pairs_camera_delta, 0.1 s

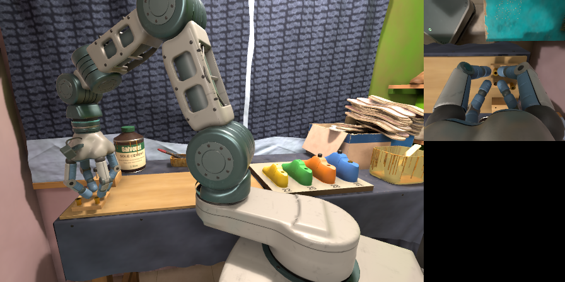R -311 130 525, 0 97 25, -81 -15 57, 26, tips 0 -22 157, 22 0 157, 0 22 157, -22 0 157. Base. Camera 324, 1 -97 -25

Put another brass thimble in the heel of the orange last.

position x=-3 y=+19 z=+2 rotation rx=+0.0 ry=-0.1 rz=+0.4 thumb thumb_x=+0 thumb_y=+0 thumb_z=+0 index index_x=+0 index_y=+0 index_z=+0 ring ring_x=+0 ring_y=+0 ring_z=+0 | base forward=+0 left=+0 turn_left=+0.0
